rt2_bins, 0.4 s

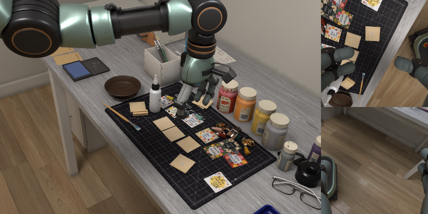R 395 -345 909, 30 83 -46, 95 -21 24, 126, tips 0 -75 146, 12 74 147, -12 74 147. L 587 498 953, 0 -1 -100, -44 -90 1, 52, tips 0 35 132, 12 -34 133, -12 -34 133. Camera 607 -136 1444, -12 78 -61, 98 18 3

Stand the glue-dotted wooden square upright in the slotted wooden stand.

0 128 128 110 128 128 128 0 128 128 128 128 128 128 128 128 128 128 128 110 128 128 128 150 128 128 128 128 128 128 128 128 128
